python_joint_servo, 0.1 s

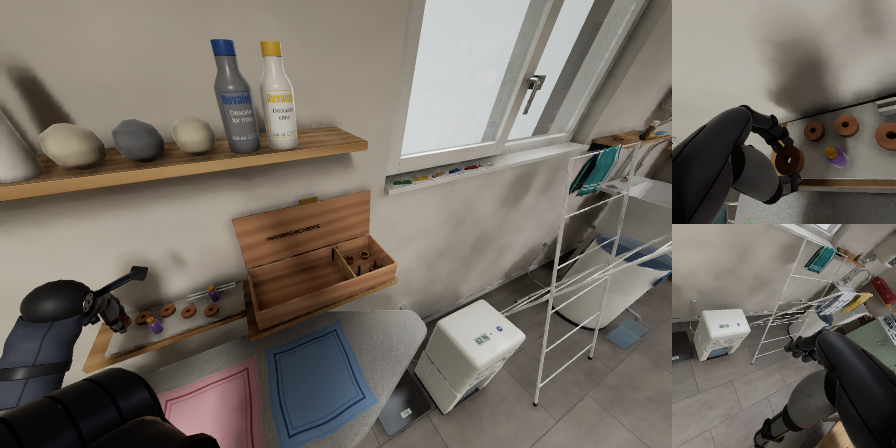R joints 42 89 19 99 93 -115 10, 334 -511 1442, 0 0 -100, 100 0 0, 96, tips 15 -12 123, 21 106 124, 4 106 125, -13 107 122, -28 104 102. L joints -34 28 69 125 26 -92 36, 185 645 1080, 1 4 -100, -27 -96 -4, 31, tips 15 -24 124, 24 -70 125, 6 -70 125, -10 -43 56, -22 -42 51. Torso joints 851. Base. Head 26 34. Camera 129 39 1581, 74 36 -56, 44 -90 0
right.servo_j([0.737, 1.551, 0.340, 1.735, 1.625, -2.000, 0.174])
right.gripper.move(0.096)
right.move_thumb(0.015, -0.012, 0.123)
right.move_index(0.021, 0.106, 0.124)
right.move_middle(0.004, 0.106, 0.125)
right.move_ring(-0.013, 0.107, 0.122)
right.move_little(-0.028, 0.104, 0.102)
left.servo_j([-0.596, 0.483, 1.200, 2.175, 0.447, -1.614, 0.631])
left.gripper.move(0.031)
left.move_thumb(0.015, -0.024, 0.124)
left.move_index(0.024, -0.070, 0.125)
left.move_middle(0.006, -0.070, 0.125)
left.move_ring(-0.010, -0.043, 0.056)
left.move_little(-0.022, -0.042, 0.051)
torso.move(0.851)
base.move(0.000, 0.000, 0.000)
head.move(0.451, 0.599)

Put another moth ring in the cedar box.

right.servo_j([0.736, 1.552, 0.340, 1.735, 1.625, -1.999, 0.174])
left.servo_j([-0.566, 0.507, 1.115, 2.245, 0.431, -1.665, 0.668])
left.gripper.move(0.016)
left.move_thumb(0.016, -0.034, 0.122)
left.move_index(0.023, -0.066, 0.124)
left.move_middle(0.006, -0.067, 0.124)
left.move_little(-0.021, -0.042, 0.051)
head.move(0.449, 0.600)
